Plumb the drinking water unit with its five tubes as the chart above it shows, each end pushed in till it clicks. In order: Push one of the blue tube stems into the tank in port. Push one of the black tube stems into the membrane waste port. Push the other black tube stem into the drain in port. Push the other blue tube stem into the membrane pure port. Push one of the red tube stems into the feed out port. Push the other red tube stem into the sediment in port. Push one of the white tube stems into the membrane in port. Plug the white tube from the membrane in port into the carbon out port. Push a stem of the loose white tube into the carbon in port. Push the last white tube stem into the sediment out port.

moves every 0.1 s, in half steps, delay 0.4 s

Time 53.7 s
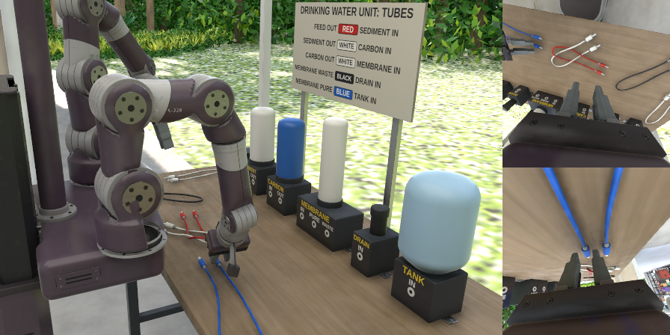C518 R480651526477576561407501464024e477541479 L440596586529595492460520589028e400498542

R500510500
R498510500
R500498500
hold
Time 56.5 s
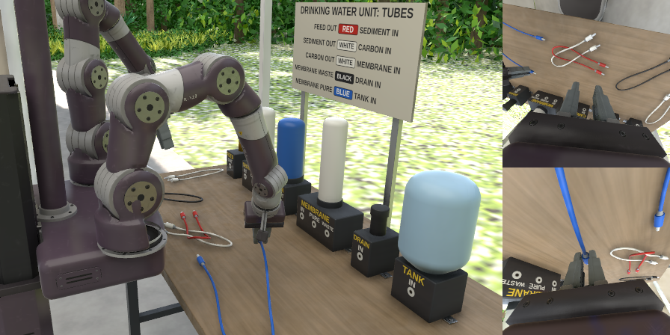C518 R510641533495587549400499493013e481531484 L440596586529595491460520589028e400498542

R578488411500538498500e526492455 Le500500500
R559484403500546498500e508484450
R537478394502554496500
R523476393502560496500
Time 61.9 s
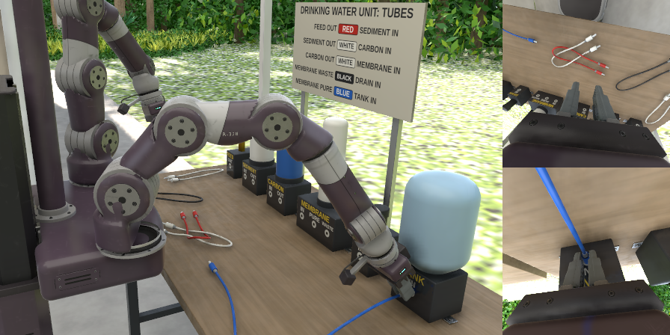C518 R586645479552582526456499590014e509546461 L440596586529595492460520590028e400498542

hold
hold
hold
hold
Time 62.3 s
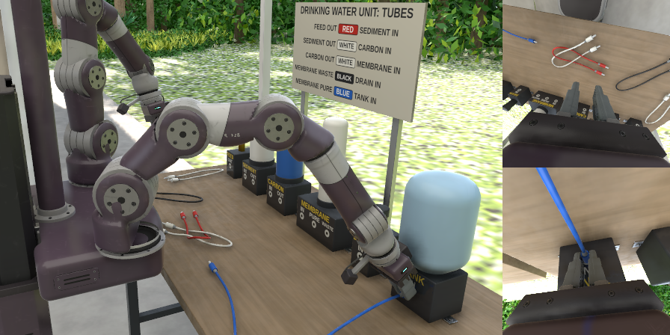C518 R586645480552582526456500590014e510547462 L439596585529595492460520590028e400498542

R500498500
hold
hold
hold
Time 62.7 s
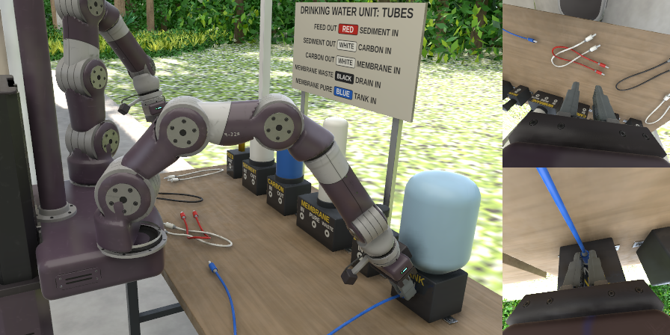C518 R586645480552582525456500590013e510547461 L440596586529595492460520589028e401498542

R498498500
hold
hold
hold
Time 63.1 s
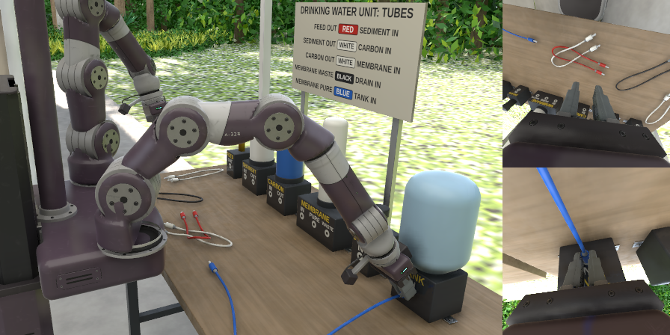C518 R586645480552582526456500590013e509546461 L440596586529595491460520589028e400498542

R498500500 L494504506502492502500
R500500500500500500508 L489510512502482504500
L483520523504466508500
R500502500500500500510 L478530533505450512500
R500500500500500500509 L472538543505436516500
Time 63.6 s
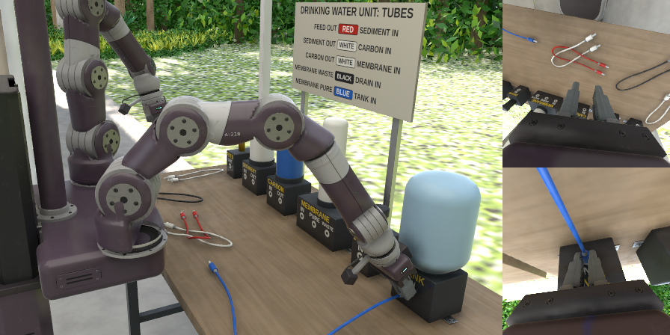C518 R586645480552582526456500590013e509546461 L440596586529595491460520589028e400498542

R500498502498500500504 L468542549505428520500e518508537
R494488498 L466544548503426522500e524512549
R486478495500500500500 L466544546501426522497e529514559
R472464491 L464544546497426520500
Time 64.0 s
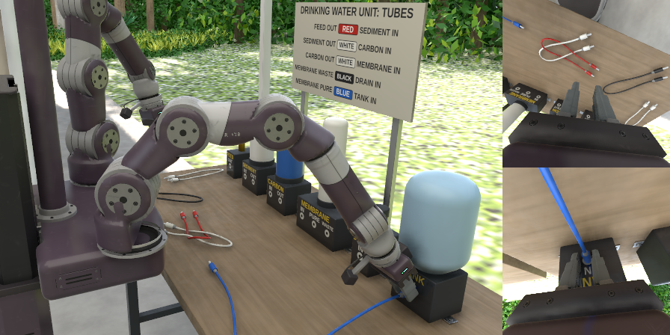C518 R587645479552582526456499590023e509547461 L437600591524597500438515577028e402498545

R461450486500500502500 L464544544497426518500
R443440481500500504500 L464542542499426514500
R427438479500498508500 L466544542502426510500
R409442480499496512500 L468544547506426504500
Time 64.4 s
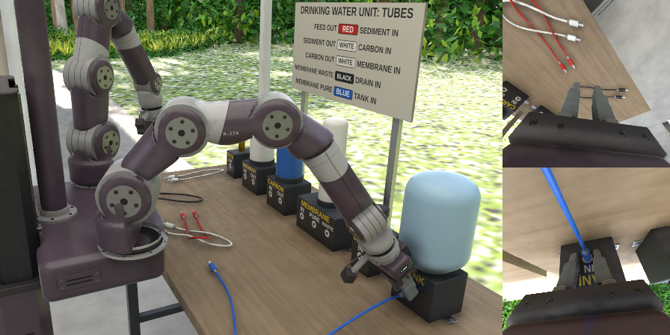C518 R586643479552582526456500590027e508545461 L430610601505599509406502534025e407501556

R395446483499496516500 L470544547512426503500
R389448481501496518500 L470544547516428503500
R387450481501494520500 L470544547516428505500
R385452481501494520500e432434491 L468542547516428507500
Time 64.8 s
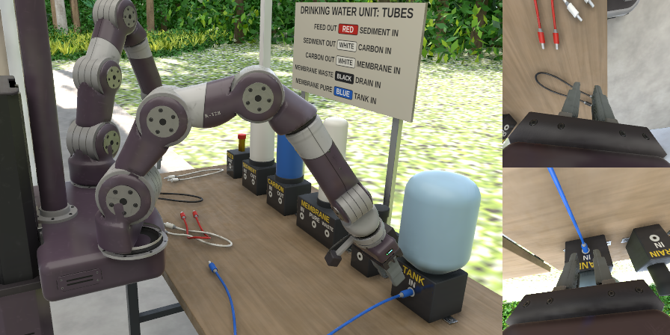C518 R574631475550583526456499590027e499531459 L423620610491599505403492479025e413506571

R385452483499496520500e462462494 L468542547516428509500e504548542
R385450483499496522500e420444496 L468544547514436509500e502554544
R385450481501496522500e406460500 L468546547512446509500e500554548
R385448481501496520500 L470542545508462506500
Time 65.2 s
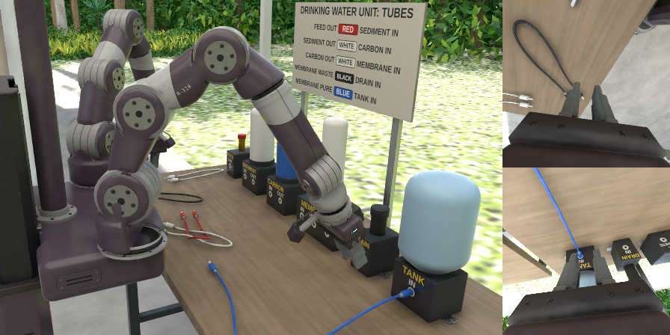C518 R552619471539588527453494588027e484515456 L416630621485599507428494431025e414514584

R387450481499496520500 L472536539506476504500
R397456483499498520500 L481526529504488502500
R415462484501498518500 L487516519
R439472487501498514500
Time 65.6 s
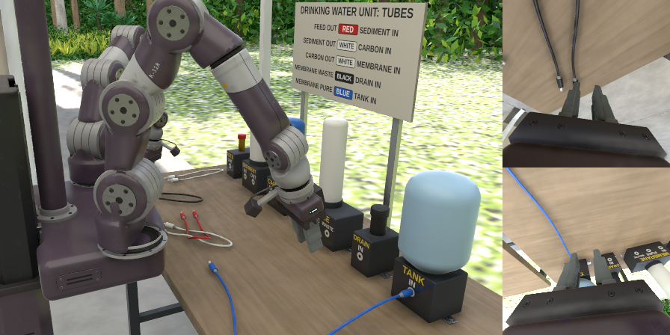C518 R527608467526592528452487587027e465503455 L410640631476597506469498405025e415525595

R462484490500498510500
R482492495
hold
hold
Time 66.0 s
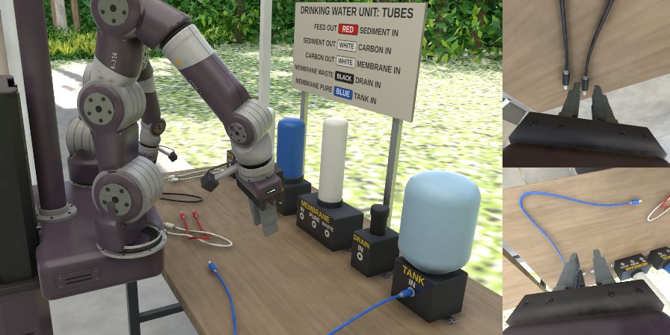C518 R506598464515595529452482586027e445499458 L405647638473596505480499402025e414532601

hold
hold
hold
hold
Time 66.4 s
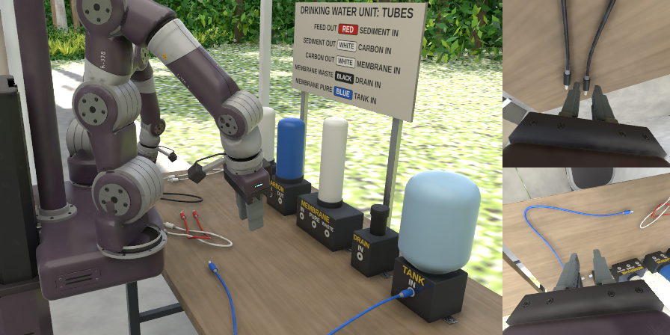C518 R501596463511595528452480586027e440499459 L405647638473596505480500402025e413532601

R500500498 L500496498
hold
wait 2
L498500498502498504500
L498504498502496510500
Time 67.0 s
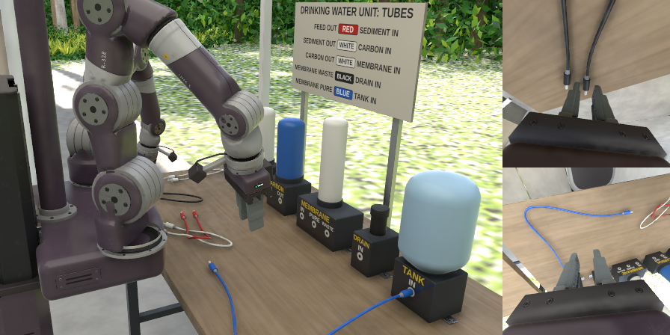C518 R501596463510595528452480586027e441499459 L405647638473596505480500402025e413532601

L498506500501494514500
R500500498 L496506500503492514500
L496506498503492514500
L496504498503492514500
L496504498503492516500
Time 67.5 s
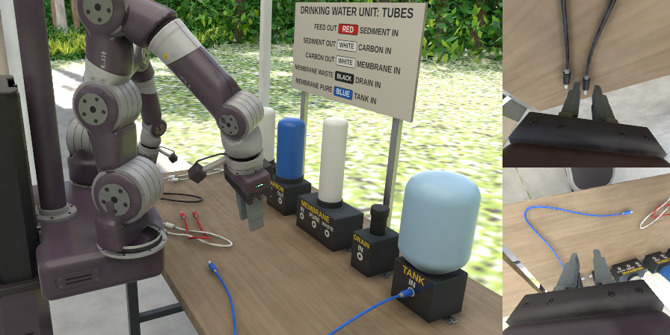C518 R501596463511595528452480586027e441499458 L405647638470595505481500402025e415532601

L498506498503494516500
L498506498501496512500
L498508498
L498510498
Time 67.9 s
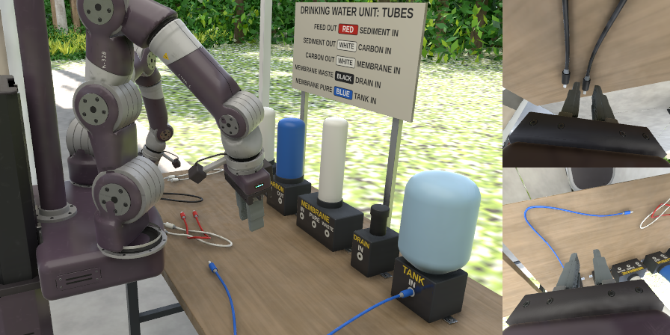C518 R501596463510595528452480586027e441499458 L404649638459591505488500401025e418536603

L498510500
L500508500
L500508498
L500510498
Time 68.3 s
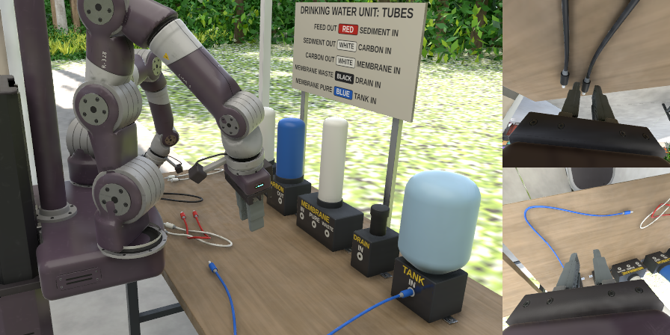C518 R501596463510595528452480586027e441499458 L404651638452587504491500400025e421540604

L500510498
L500510498
L500498498
hold
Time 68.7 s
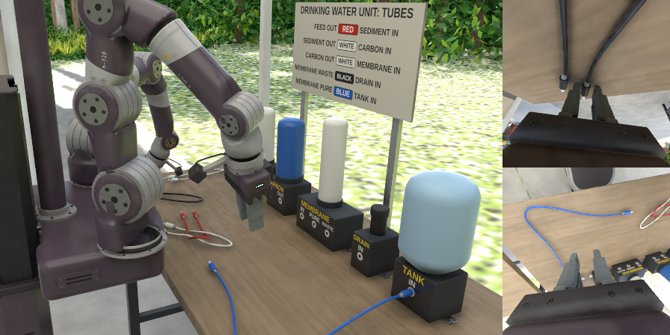C518 R501596463510595528452480586027e441499458 L403653638452587505491500400025e422542605

hold
hold
hold
hold
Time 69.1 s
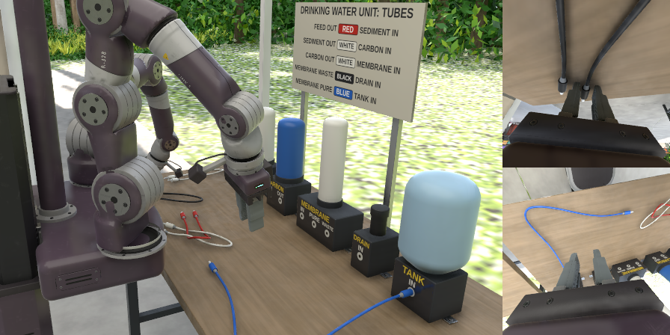C518 R501596462511595528452480586027e441499458 L404654638452587505491500400025e422543605

L498498498500500500497
hold
L500498498500500500478
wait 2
L500492498500500498500
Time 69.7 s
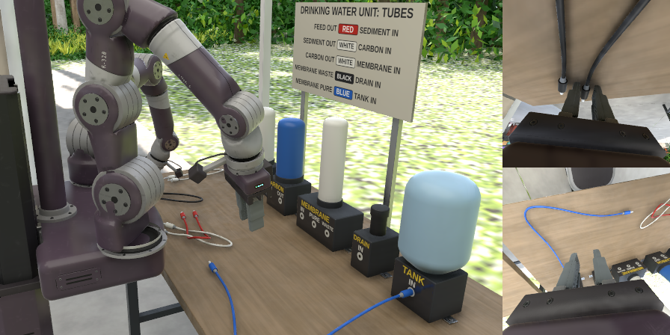C518 R501596463510595528452480586027e441499458 L404654638452587505491500400022e422543605

L502480498500500494500
L504456498498498490500
L506434496499498484500
L510416494497500480500
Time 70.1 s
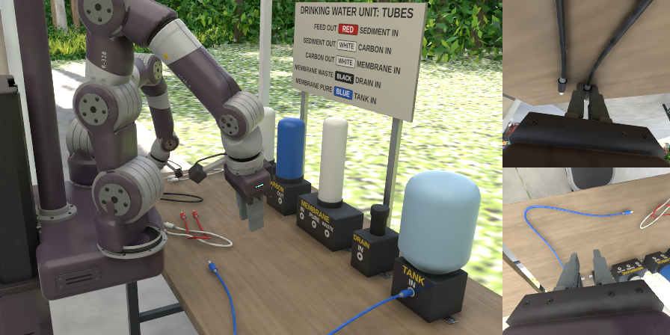C518 R501596463510595528452480586027e441499458 L404654638452588504491500400014e422543605

L512402493497500476500
L519396489497504478500
L525398479497510482500
L536402466496518490500
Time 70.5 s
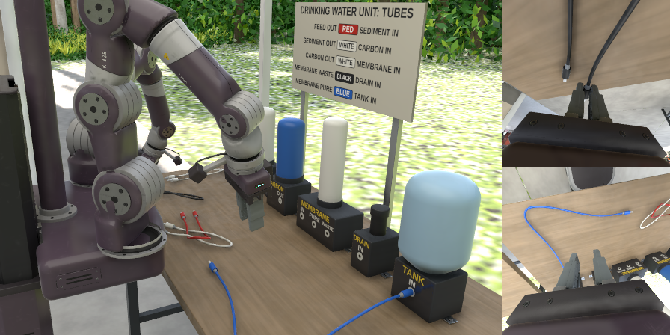C518 R501596463510595528452480586027e441499458 L405643637460592504491501400014e419534601

L548406454496526496500
L557414443498534500500
L563420435500540502500
L569436429500544502500
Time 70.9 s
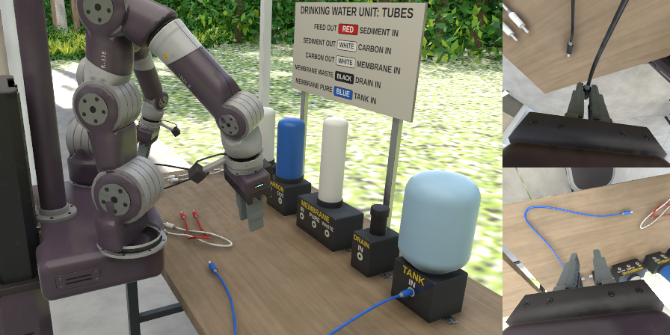C518 R501596463510595528452480586027e441499458 L410622634474597505485501401014e413518588

L576454423498546502500
L580472418498548502500
L586488416498552500500
L588496412496554500500
